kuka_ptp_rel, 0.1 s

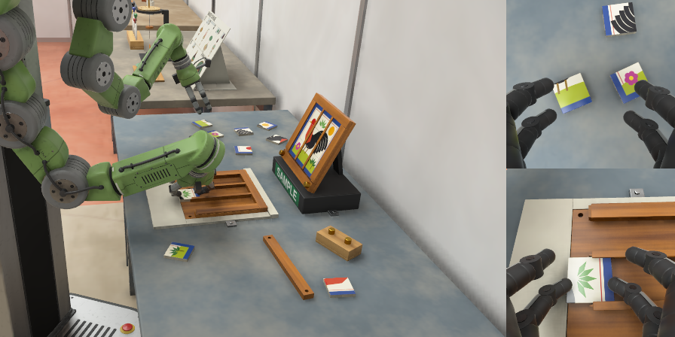R joints -22 5 14 93 106 -145 67, 360 101 841, -36 60 -71, 86 52 0, 70, tips 18 -43 145, 18 43 145, -18 27 148, -18 -29 148. L joints 82 -27 62 86 67 -131 92, 220 582 895, 36 23 -90, 48 -88 -2, 81, tips 18 52 147, 18 -45 146, -18 -45 146, -18 45 146. Torso joints 672. Base. Camera 800 -1064 1510, -20 87 -44, 96 26 7

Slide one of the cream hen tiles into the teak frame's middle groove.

R: PTP_REL {A1 0.16, A2 -0.35, A3 0.97, A4 0.19, A5 1.35, A6 -1.39, A7 1.64}
R: GRIP(70.3)
R: SET_middle({middle_x 0.0, middle_y 3.4, middle_z -0.2})
R: SET_ring({ring_x 0.0, ring_y -3.2, ring_z -0.1})
L: PTP_REL {A1 -5.55, A2 1.36, A3 -0.02, A4 -1.02, A5 -3.35, A6 -0.87, A7 7.44}
L: GRIP(72.4)
L: SET_index({index_x 0.0, index_y 2.0, index_z -0.2})
L: SET_middle({middle_x 0.0, middle_y 2.0, middle_z -0.2})
L: SET_ring({ring_x 0.0, ring_y -2.3, ring_z -0.2})
SET_torso({t1 1.7})
